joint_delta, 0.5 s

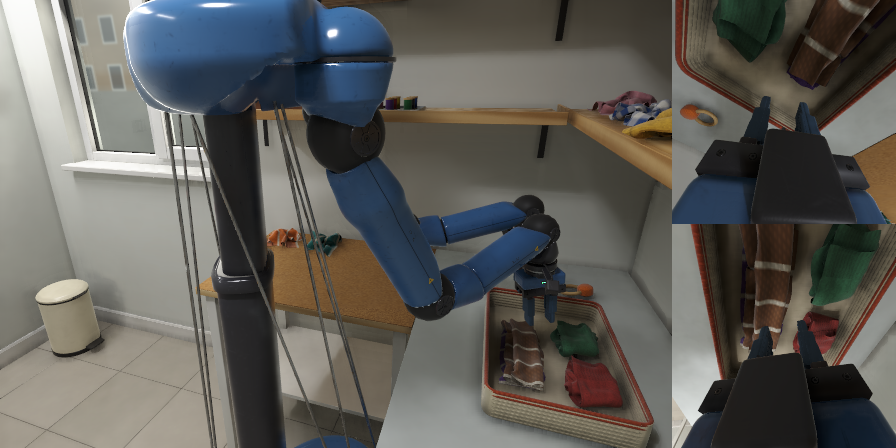R joints -23 23 86 -4 -102 -64, 562 -26 910, 14 -2 -99, 99 -7 14, 38. L joints -10 27 80 -1 -98 -84, 616 120 909, 15 -1 -99, -99 7 -15, 38. Torso joints 716. Base. Camera 12 -806 1460, 8 93 -35, 100 -9 -2

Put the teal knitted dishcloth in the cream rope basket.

R497571384525533437500 L504542429490505569500 B500500500
